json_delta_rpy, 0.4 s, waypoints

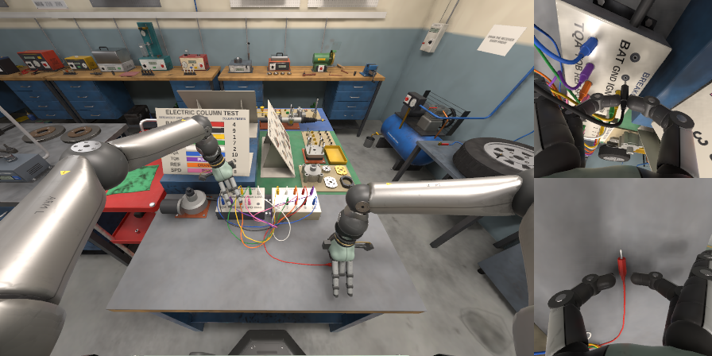R 384 -236 25, -10 0 -100, -100 0 10, 18, tips 0 -19 129, 23 99 132, 0 17 130, -23 103 129. L 674 149 104, 1 -27 -96, 97 25 -6, 6, tips 0 14 129, 23 -102 130, 0 -10 131, -23 -102 129. Base. Head 0 44. Camera 139 -1 685, 72 0 -70, 0 -100 0

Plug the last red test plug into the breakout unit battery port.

{"right": {"position": {"x": -1.6, "y": -7.0, "z": -1.9}, "thumb": {"thumb_x": 0.0, "thumb_y": -0.6, "thumb_z": -0.1}, "index": {"index_x": 0.0, "index_y": 4.2, "index_z": -4.1}, "middle": {"middle_x": 0.0, "middle_y": 0.6, "middle_z": -0.1}, "ring": {"ring_x": 0.0, "ring_y": -0.3, "ring_z": 0.5}}, "left": {"position": {"x": -0.3, "y": -0.3, "z": -3.8}, "rotation": {"roll": 0.3, "pitch": -0.2, "yaw": 0.0}, "grip": 0.00, "thumb": {"thumb_x": 0.0, "thumb_y": -17.4, "thumb_z": -12.3}, "index": {"index_x": 0.0, "index_y": -2.6, "index_z": -2.7}, "middle": {"middle_x": 0.0, "middle_y": 27.3, "middle_z": -22.5}, "ring": {"ring_x": 0.0, "ring_y": -2.4, "ring_z": -2.5}}, "base": {"forward": -0.1, "left": 0.1, "turn_left": 0.0}, "head": {"pan": -0.1, "tilt": 0.0}}
